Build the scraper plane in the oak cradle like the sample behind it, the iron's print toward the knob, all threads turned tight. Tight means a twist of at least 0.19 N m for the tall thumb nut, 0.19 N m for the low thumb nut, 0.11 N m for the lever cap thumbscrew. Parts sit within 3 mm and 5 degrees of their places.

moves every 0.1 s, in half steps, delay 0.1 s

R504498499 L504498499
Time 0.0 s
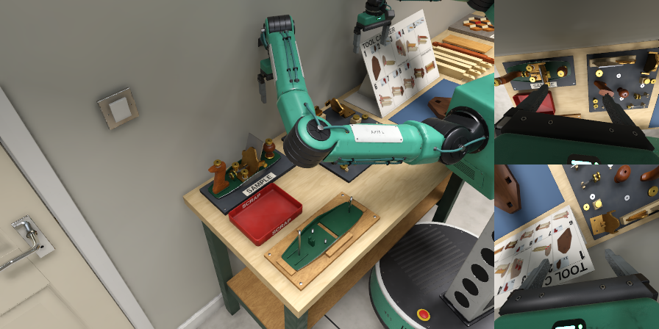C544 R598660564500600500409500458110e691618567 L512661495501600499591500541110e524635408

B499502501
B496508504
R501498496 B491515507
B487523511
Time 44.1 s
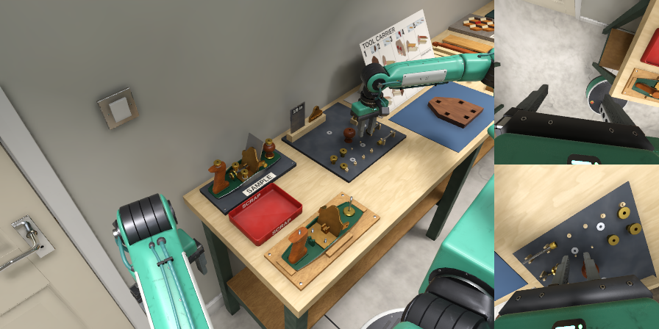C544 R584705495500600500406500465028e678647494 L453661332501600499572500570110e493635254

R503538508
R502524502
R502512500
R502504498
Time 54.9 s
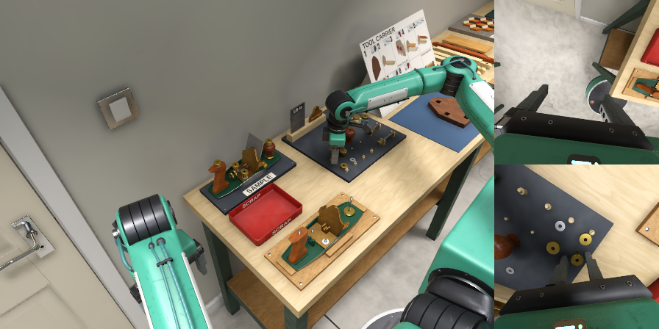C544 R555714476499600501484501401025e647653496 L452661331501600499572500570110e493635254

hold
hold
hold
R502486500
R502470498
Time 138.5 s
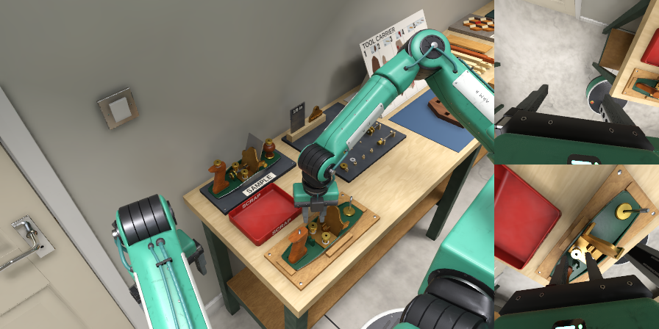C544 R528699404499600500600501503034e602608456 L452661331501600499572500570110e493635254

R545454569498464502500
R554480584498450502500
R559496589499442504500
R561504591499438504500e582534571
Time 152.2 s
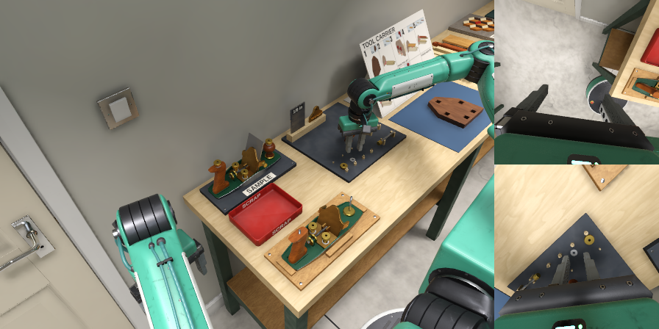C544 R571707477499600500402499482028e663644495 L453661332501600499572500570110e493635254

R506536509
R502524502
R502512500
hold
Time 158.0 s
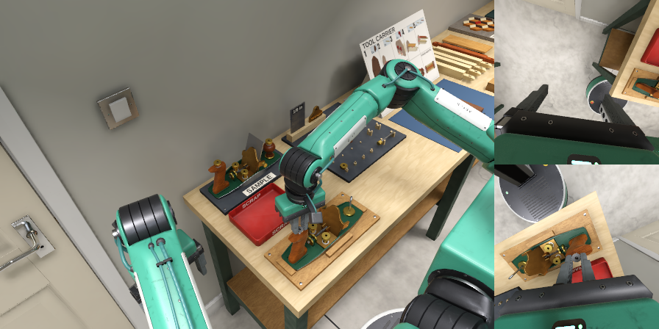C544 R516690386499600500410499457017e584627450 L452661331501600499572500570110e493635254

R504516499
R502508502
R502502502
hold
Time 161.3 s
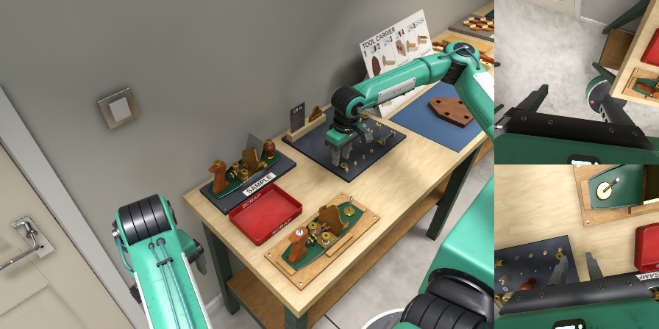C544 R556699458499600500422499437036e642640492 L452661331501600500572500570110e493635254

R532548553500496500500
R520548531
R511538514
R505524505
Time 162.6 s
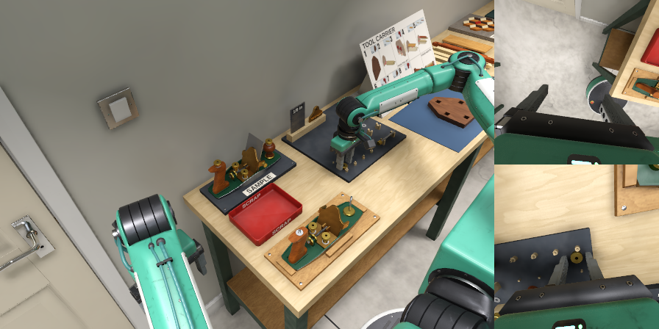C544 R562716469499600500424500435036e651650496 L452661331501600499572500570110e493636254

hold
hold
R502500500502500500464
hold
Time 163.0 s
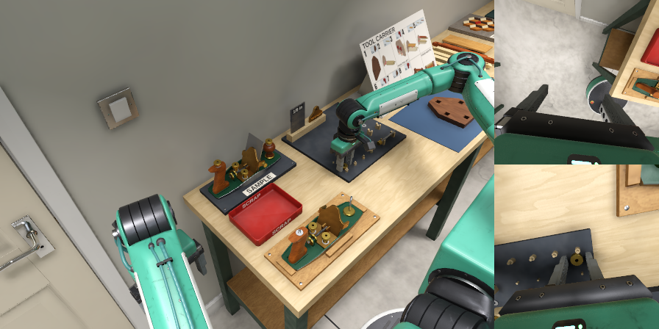C544 R562718469499600500424500435032e651650496 L452661331501600499572500570110e493636254

R502498500500500500500
hold
hold
hold
R502486500
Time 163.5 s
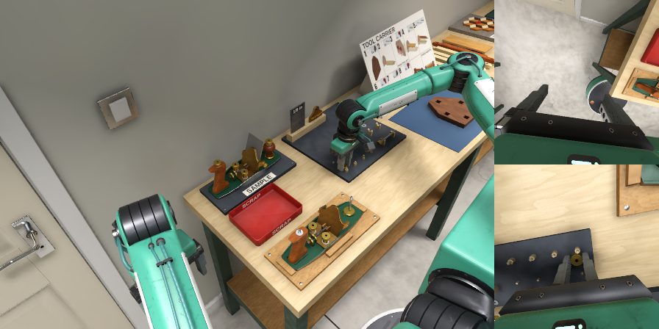C544 R562718469500600501424500435024e651650496 L452661331501600499572500570110e493636254

R502470500
R501454496
R498442488500498500500e495470495
R486438468500490500500e474464490
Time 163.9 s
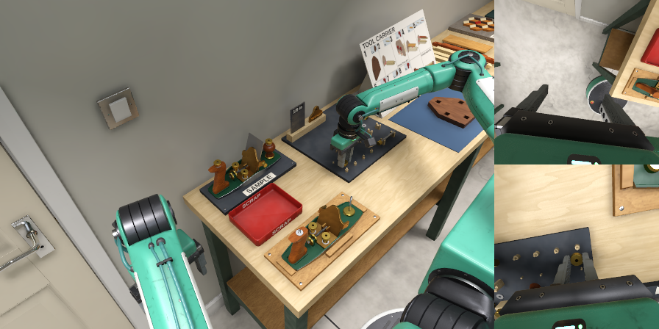C544 R562711468499600501424500435024e651646495 L452661331501600499572500570110e493635254

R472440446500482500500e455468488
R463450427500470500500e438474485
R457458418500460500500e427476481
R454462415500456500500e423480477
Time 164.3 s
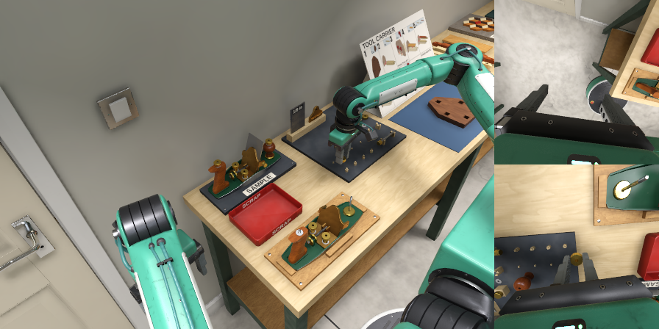C544 R556700458500600501434500425024e643641493 L452661331501600499572500570110e493636254

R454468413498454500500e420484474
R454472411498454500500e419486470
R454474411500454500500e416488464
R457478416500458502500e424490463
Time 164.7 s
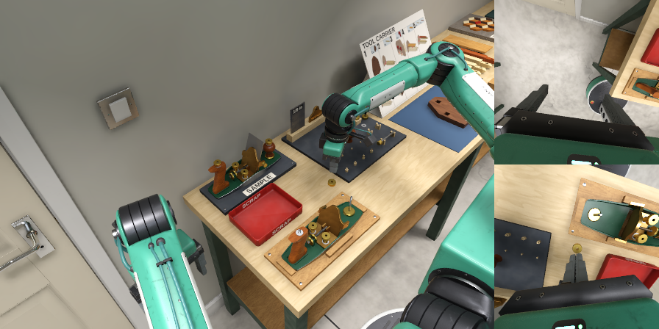C544 R545693439500600500463500407000e626636487 L452661331501600499572500570110e493635254

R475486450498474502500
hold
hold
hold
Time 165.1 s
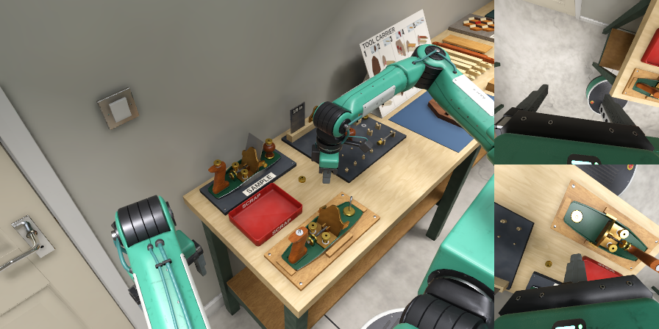C544 R539690427499600500483500401000e616635482 L452661331501600499572500570110e493635254

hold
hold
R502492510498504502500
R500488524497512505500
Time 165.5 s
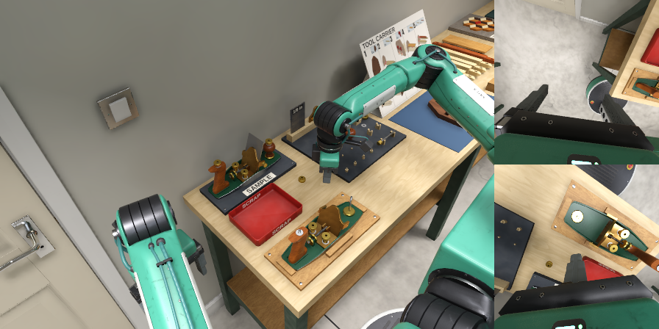C544 R539690427499600500483500402000e616635482 L452661331501600499572500570110e493635254

R498494535491530508500
R495506540484546513500
R495512541478558516500
R495512540474564515538
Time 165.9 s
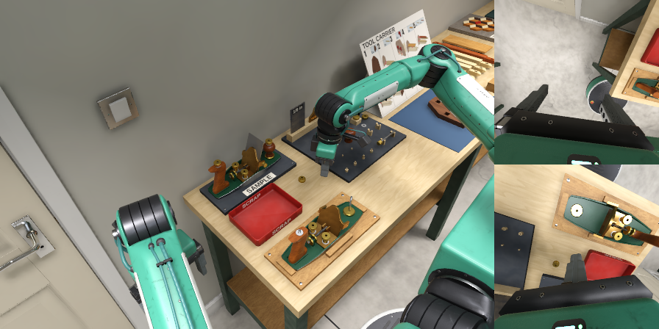C544 R538689434493600494463491408000e623637486 L452661331501600500572500570110e493635254

R494514536472564513500e549530524
R493514532472560511500e546526520
R495512527473550509500
R496510525477542506500
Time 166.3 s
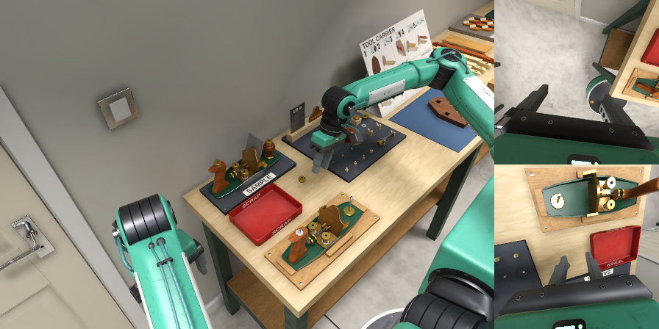C544 R536693442477595481427470438038e634644492 L452661331501600499572500570110e493635254

R498508521480536504500
R499508518480532502500
R498510521474538503500
R495512529466546502500
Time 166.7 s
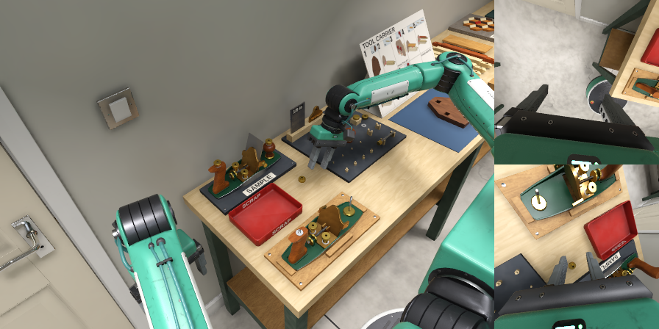C544 R535695447468591473414460467038e641649494 L452661331501600499572500570110e493635254

R496514533460552501500
R496518533455554498500e540538509
R494520534451554497500e534538506
R494520534448552495500e531538505
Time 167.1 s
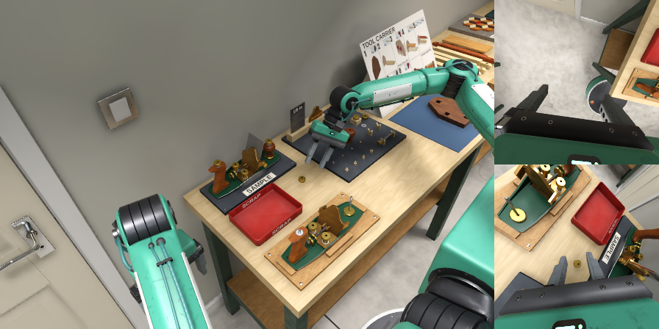C544 R533699455454579461411459521038e651659497 L452661332501600499572500570110e493635254

R495522531448548493500
R495524529446546493500
R496528525448540491500
R498532523454534492500
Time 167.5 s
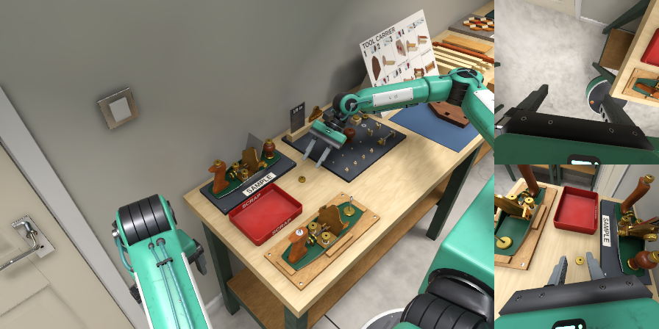C544 R531705461442564450425481564038e658668497 L452661331501600499572500570110e493636254

R499536516468522493500
R500540510483512497500
R500530502
R502518500
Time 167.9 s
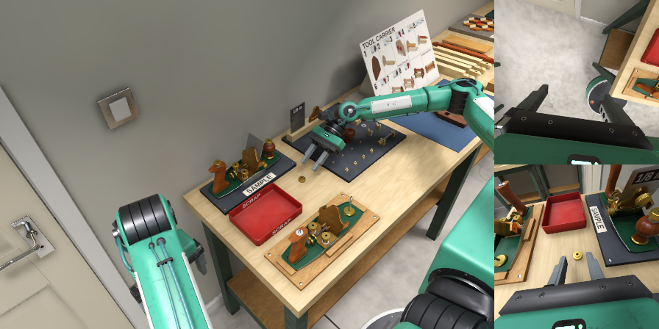C544 R531713464437556447435499576038e659675497 L452661332501600499572500570110e493636254

R502506500500500500500
hold
hold
R495504493
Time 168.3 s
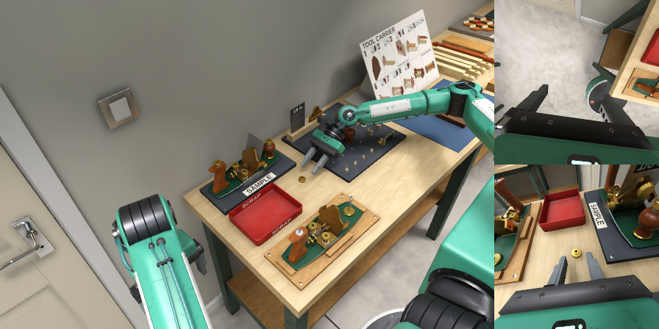C544 R531715464437556447435499576038e659676497 L452661331501600499572500570110e493636254

R487512484
R482518481
R480518481
R483514485
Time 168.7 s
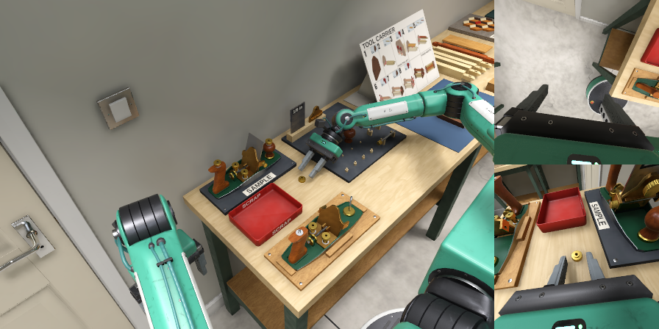C544 R527718461437556447435499576038e655677496 L452661331501600499572500570110e493636254

R490508490
R497504492
hold
hold
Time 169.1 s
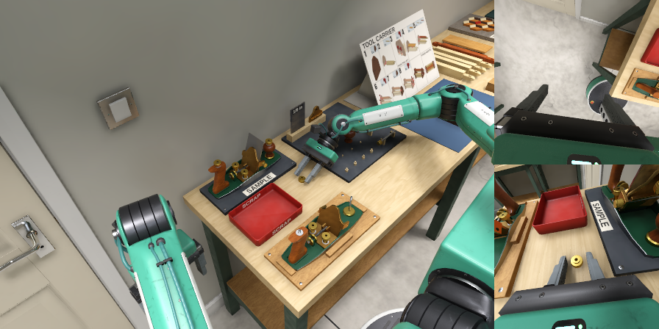C544 R525720459437556447435499576038e653678496 L452661331501600499572500570110e493636254

R502498502500500502462
hold
R504498499
hold
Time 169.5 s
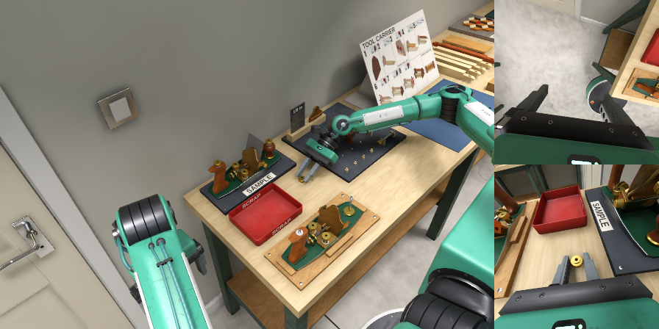C544 R525720459436556447435499576025e653678496 L452661331501600499572500570110e493636254

hold
hold
R502484500
R502470502502500498500
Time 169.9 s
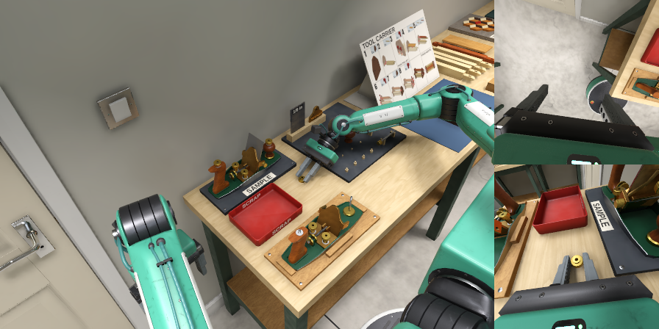C544 R525719459436556447435499576024e653678496 L452661331501600499572500570110e493636254

R505460505505500495500e492462503
R508458509510500488500
R515468518522500474500
R523484526533498459500
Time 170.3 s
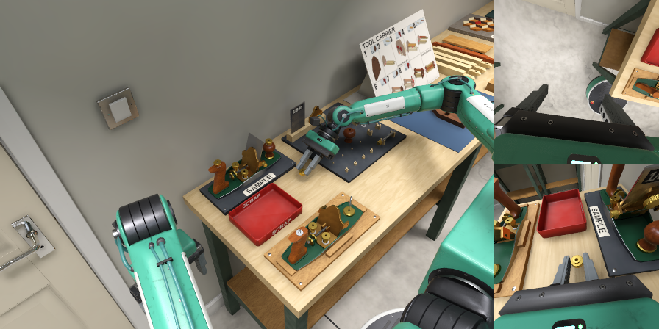C544 R526712461441563450435499576024e652670497 L452661331501600499572500570110e493636254

R529492535542500450500
R531496539543500448500
R529496537540500452500e441422478
R526496532535500459500e443436476
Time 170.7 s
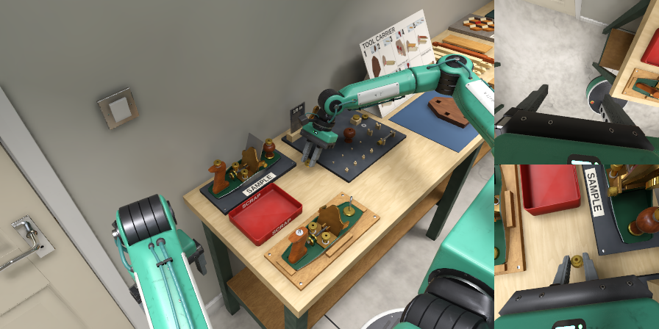C544 R532710469473593477435500576024e640647494 L452661331501600499572500570110e493636254

R521496527529500468500e453450478
R520498521522500474500
R522498522523500471500
R525498528530500464500
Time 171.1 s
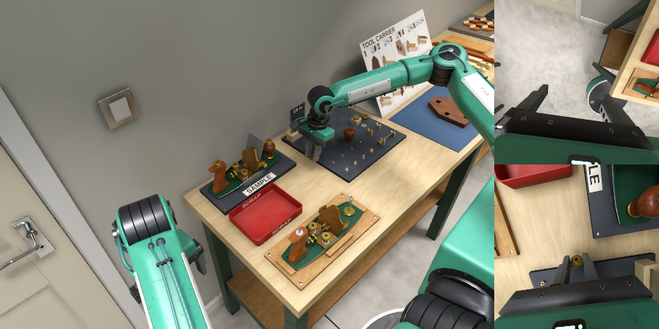C544 R536710475495600496435499576024e631638489 L452661332501600499572500570110e493635254

R529496535539500454500
R531494539542500450500
R531496537540500452500
R528502534535500459500
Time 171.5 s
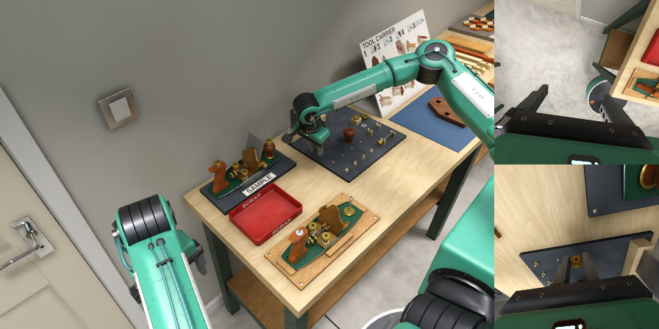C544 R541709482525594522435500576024e620632483 L452661331501600499572500570110e493635254

R521514525525500471500
R515524516515500483500
R510522508507498493500e476510490
R505514503
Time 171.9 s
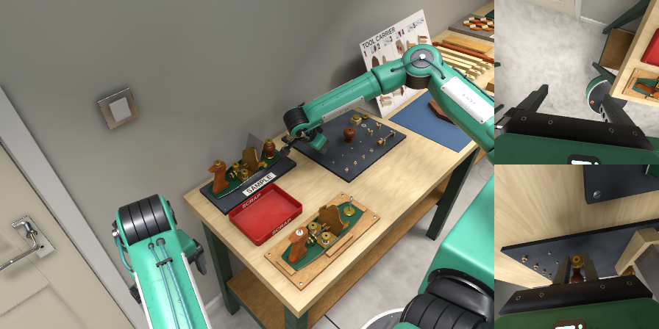C544 R545713487542583537435500576024e610632477 L452661332501600499572500570110e493635254

R502506500
hold
hold
hold
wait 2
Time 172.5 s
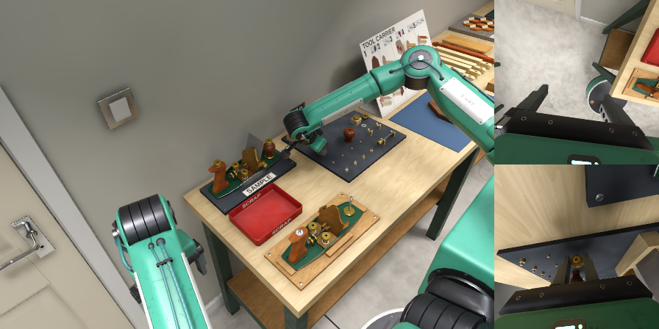C544 R545715487542583537434499575024e609633477 L452661331501600499572500570110e493635254

hold
R502504498498502500500
R500510498496502503500
R502514500
R507512503
hold
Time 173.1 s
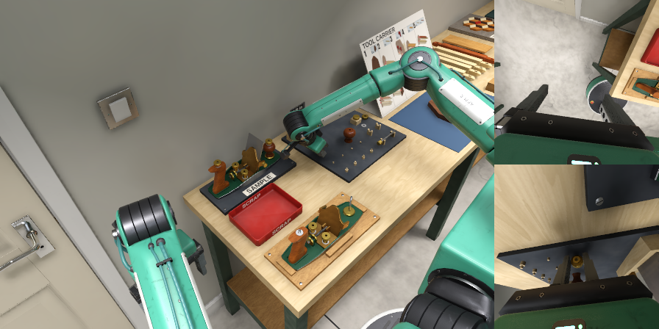C544 R545717487541584535435500576024e609634477 L452661331501600499572500570110e493635254

R504502501
hold
hold
R504502501500500500511
hold
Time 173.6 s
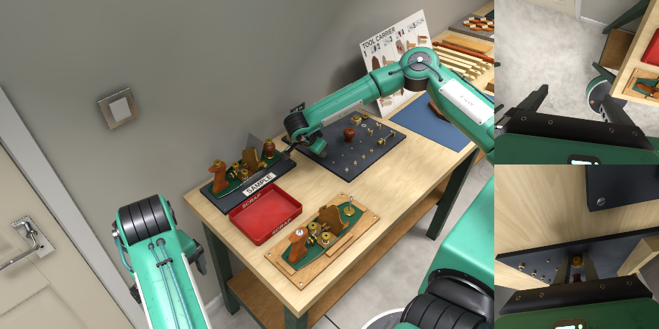C544 R545717487541584535435500576024e609634477 L452661331501600499572500570110e493635254

hold
hold
R499492496
R495482493
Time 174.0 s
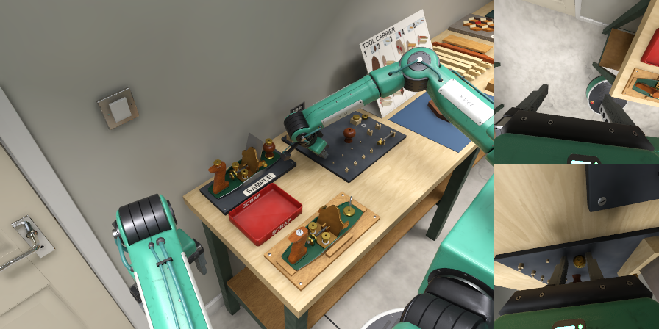C544 R545718487541584535435500576035e609634478 L452661332501600499572500570110e493635254

R490472492497500505500
R490464490494500509500
R497464494483500519500
R504472501471500534500
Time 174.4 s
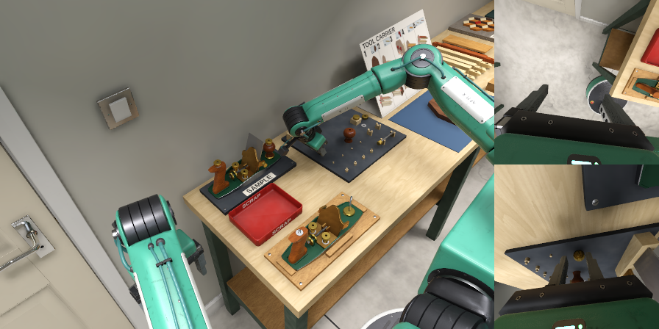C544 R543712485537587532435500576035e610632477 L452661331501600499572500570110e493635254

R512482508465500543500
R516486509465500543500
R514488508468500538503
R509490506473500531500
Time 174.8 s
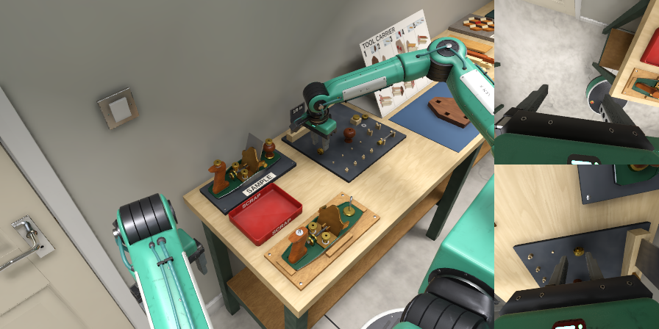C544 R545708487509599508435499576037e630633487 L453661332501600499572500570110e493635254

R509492504476500527500e561524522
R509492506478500526500e558524518
R514490508473500531500e569538520
R516488511467500541500e587554521
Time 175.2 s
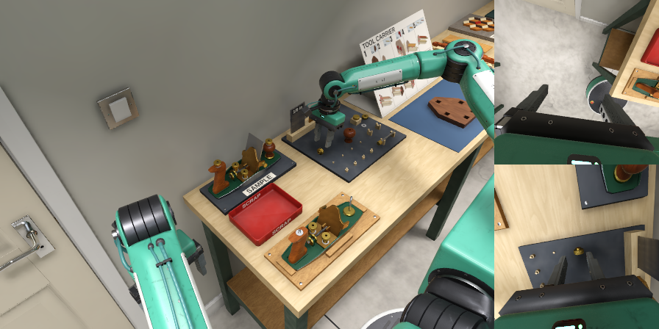C544 R546706488488599490435499576038e645639493 L452661331501600500572499570110e493635254

R519490513463500545500e586560517
R518494511465500541500
R514502510473500533500
R510514508482500522500
